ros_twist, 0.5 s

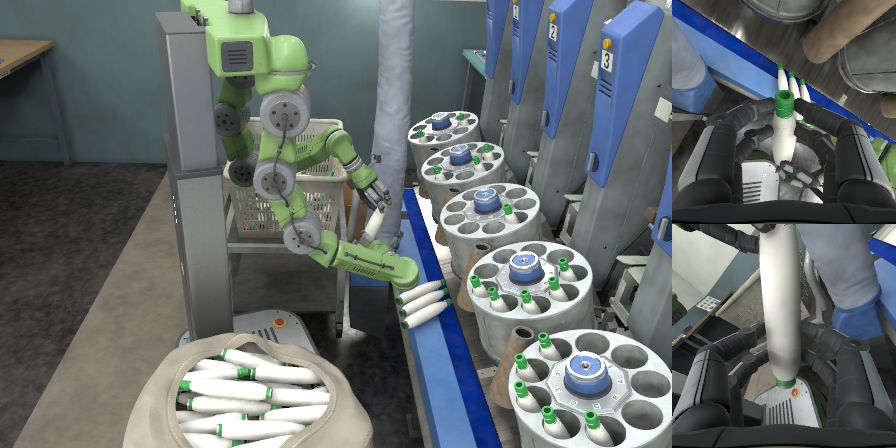R 378 -56 663, -1 99 -17, 79 -10 -60, 32, tips 19 -24 146, 18 24 146, -18 24 146, -18 -23 146. L 445 -11 759, 54 -27 -80, 6 -93 36, 16, tips 18 16 145, 18 -16 145, -18 -19 146, -18 20 146. Base. Camera -262 -1367 1566, 33 80 -50, 93 -36 3

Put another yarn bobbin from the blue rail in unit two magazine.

right_twist: {linear: {x: 0.000, y: 0.000, z: 0.000}, angular: {x: 0.00, y: 0.00, z: 0.00}}
right_gripper: {position: 0.036}
right_thumb: {thumb_x: 0.000, thumb_y: -0.036, thumb_z: 0.012}
right_index: {index_x: 0.000, index_y: 0.046, index_z: 0.017}
right_middle: {middle_x: 0.000, middle_y: 0.046, middle_z: 0.016}
right_ring: {ring_x: 0.000, ring_y: -0.048, ring_z: 0.018}
left_twist: {linear: {x: 0.000, y: 0.000, z: 0.000}, angular: {x: 0.00, y: 0.00, z: 0.00}}
left_gripper: {position: 0.000}
left_thumb: {thumb_x: 0.000, thumb_y: -0.008, thumb_z: -0.004}
left_index: {index_x: 0.000, index_y: 0.012, index_z: -0.005}
left_middle: {middle_x: 0.000, middle_y: 0.014, middle_z: -0.006}
left_ring: {ring_x: 0.000, ring_y: -0.012, ring_z: -0.005}
cmd_vel: {linear: {x: 0.000, y: 0.000}, angular: {z: 0.000}}
